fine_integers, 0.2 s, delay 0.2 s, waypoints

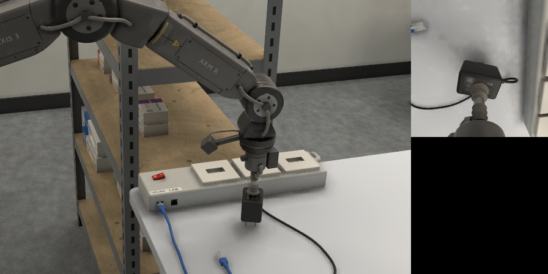R 667 -94 78, 0 0 -100, -4 100 0, 0. Camera 193 -1141 751, 30 85 -44, 95 -32 3
66672,-9381,7841,-683,31377,74,0

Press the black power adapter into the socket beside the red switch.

66673,-9381,7241,-683,31370,72,0
